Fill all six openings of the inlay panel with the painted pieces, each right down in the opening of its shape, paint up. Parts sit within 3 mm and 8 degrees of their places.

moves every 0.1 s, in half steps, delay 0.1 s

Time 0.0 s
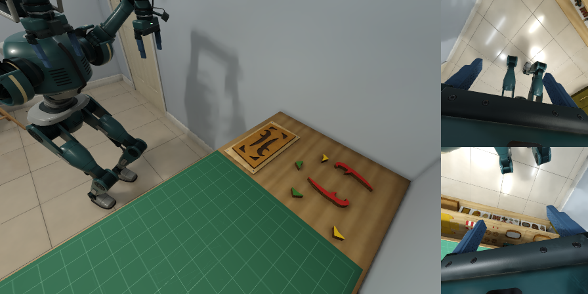C544 R368569422500600500533500595110e324529363 L427581478501600500466501406110e399538545

hold
R499504495500508500500
R497512485500522500500 L497500501
R495526469500542500500
R492538454500564500500e459512474 L496500502
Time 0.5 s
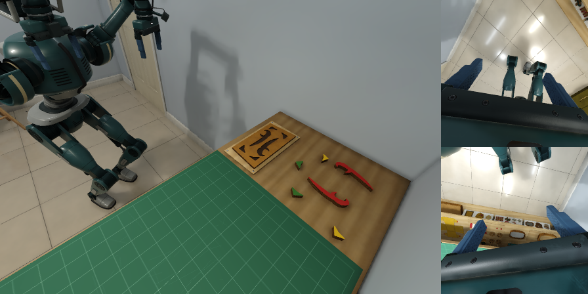C544 R367571420500600500543500590110e323529362 L427581478501600500466501406110e399538545

R488548442500582500500e460528461 L496500502
R485554434500596500500e463542453 L494500503
R486558432500600500500e467554449 L494500503
R486558432500600500500e463554453 L493500505
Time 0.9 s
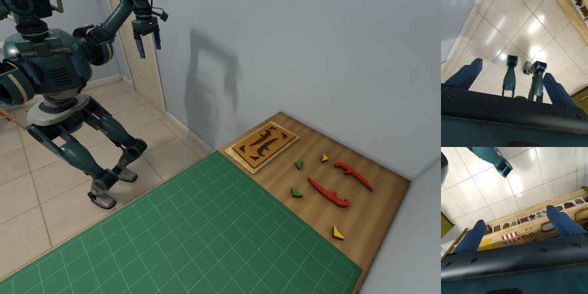C544 R365581408500600500587500549110e315535355 L426581478501600500466501406110e398538546

R486558429500602500500e463560453 L492498507
R486558429500604500500e461562456 L490500506
R487558430500602500500e463570460 L491500504
R487560430500602500500 L493500505
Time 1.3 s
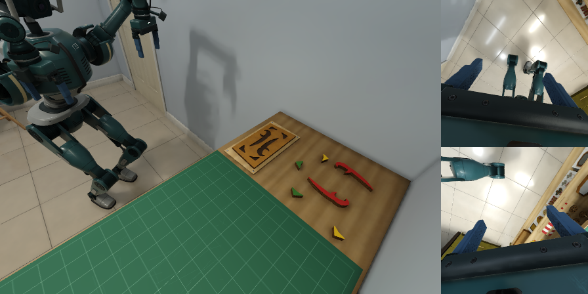C544 R362594393500600500597500477110e307548345 L424581479501600500466501406110e398538548

R487560430499602502500 L493500505
R486556432499600502500 L493500505
R487554435500596500500 L493500505
R488552437500590500500 L494500503
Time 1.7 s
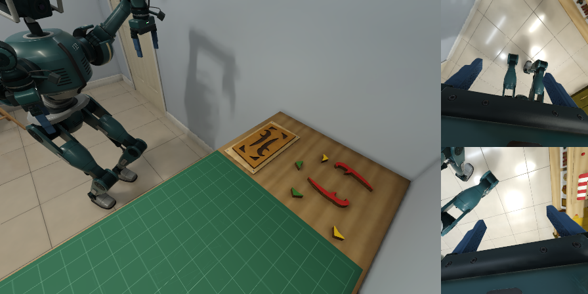C544 R360605380500600500564501423110e299563338 L423581480501600500466501406110e397538549

R491542451498572499500
R494528466498550499500 L499500502
R497514482499528502500 L499500502
hold
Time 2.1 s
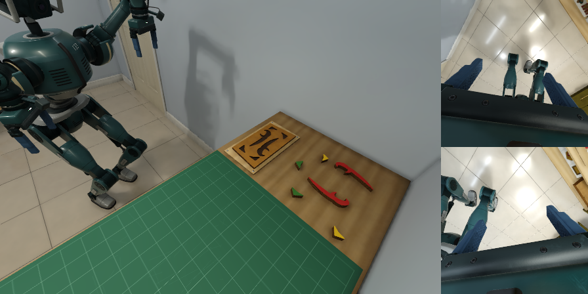C544 R358614369500600500513500401110e292574336 L422581481501600500466501406110e397538550

R501500498
hold
hold
B502499503
B506497509
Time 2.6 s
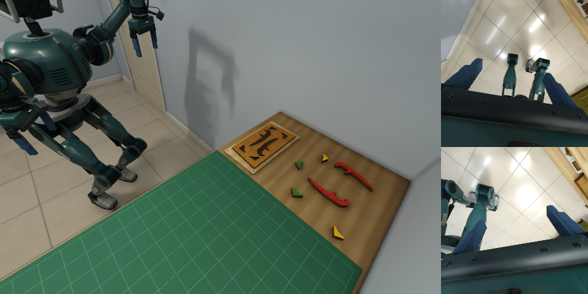C544 R358615368499600500511500401110e291575336 L422581481501600500466501406110e397538550

B513495519
B520492529
B527489539
B533487547
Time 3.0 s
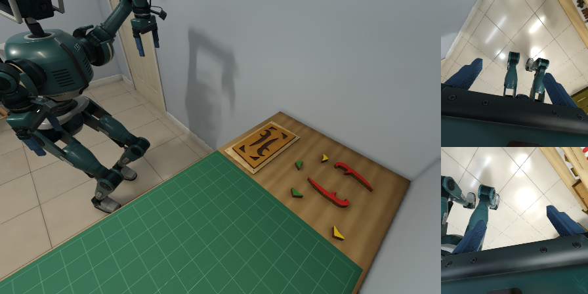C544 R366614367500600500516500401110e302575332 L425581483501600500471501404110e396538550

B538485555
B543484562
B548482568
B552481573
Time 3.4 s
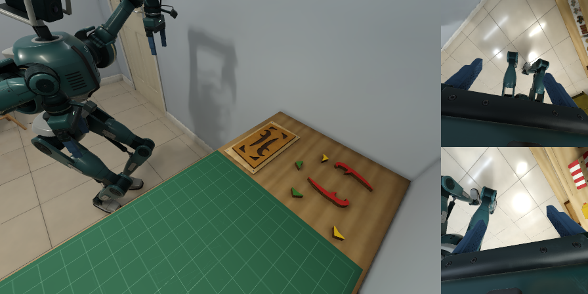C544 R395614366500600500531500405110e337575321 L434581489501600500486501401110e396538552

B555480578
B556480581
B558480583
B559480583
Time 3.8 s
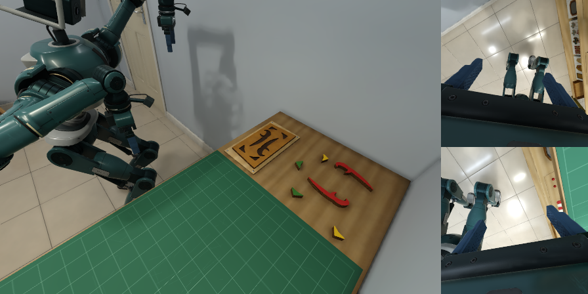C544 R435615372499600500552500414110e389575316 L446581501501600501509501400110e395538554

B559479583
R499500502501500498500 B557479582
B555480580
B553481575
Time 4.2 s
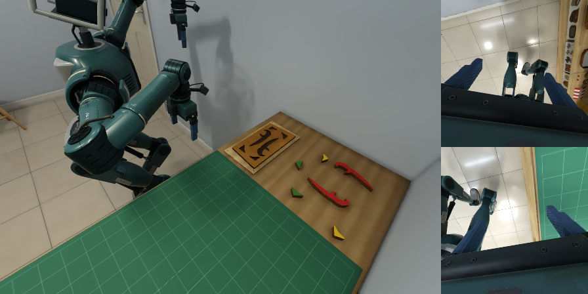C544 R476615389500600500571500429110e445575323 L456581517501600501533501406110e393538555

B550482571
B545483565
B540485558
B535487550
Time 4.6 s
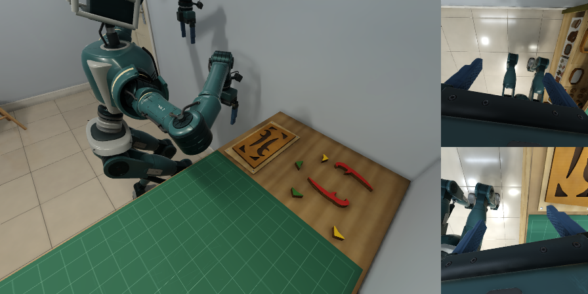C544 R507615411500600500584500446110e490575340 L461581532500600501552501415110e391538556

B529489541
B522491533
B516493524
B509496513
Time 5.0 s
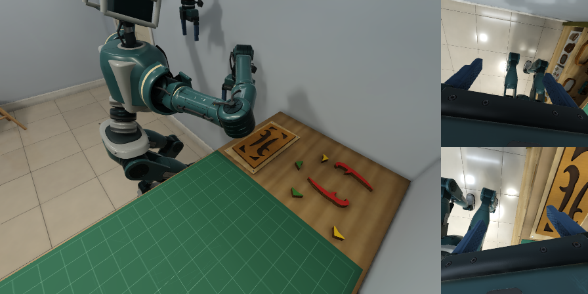C544 R522615427500600500590500456110e516575355 L462581541500600501561500421110e390538557

hold
hold
R510502487500510500460 B500500500
R524504470500520500460
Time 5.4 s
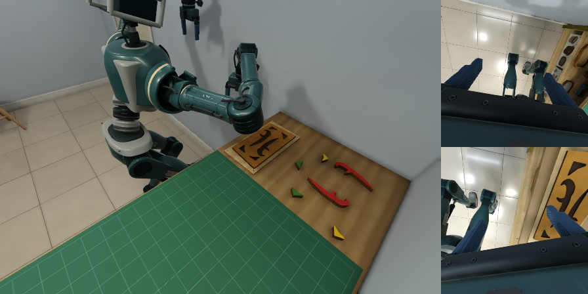C544 R526615431500600500591500459110e520575358 L462581543500600501564501423110e390538557

R543508446500536500460
R559510426500550500460
R573514410500562500468
R578516402498568499500
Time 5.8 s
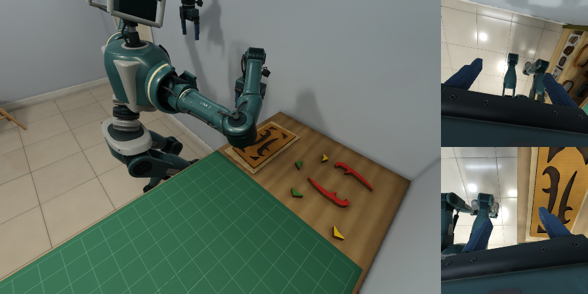C544 R534616421500600501579501438080e516586352 L462581544500600501564501423110e390538557

R581516397498570499500e462540473
R582516395498570499500e464518474
R582516395498570499500e473506482
R584514396498570499500e484498488
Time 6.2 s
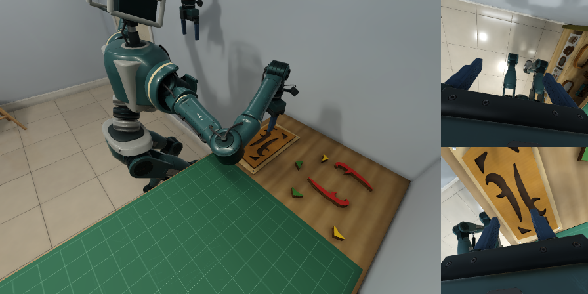C544 R551619400499600501540501408057e508595346 L462581544500600501564501423110e390538557

R584514396498570499500
R584516396498570499500
R584514396497570498500
R584514396498570496500
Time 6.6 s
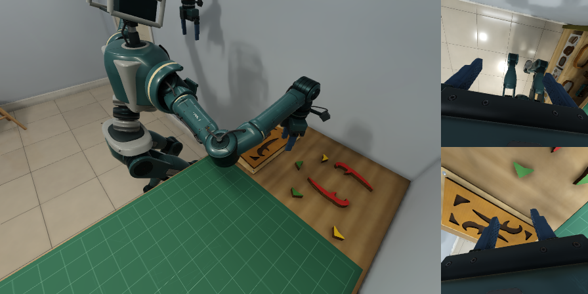C544 R565622381499600501497501400057e506594345 L462581544500600501564501423110e390538557

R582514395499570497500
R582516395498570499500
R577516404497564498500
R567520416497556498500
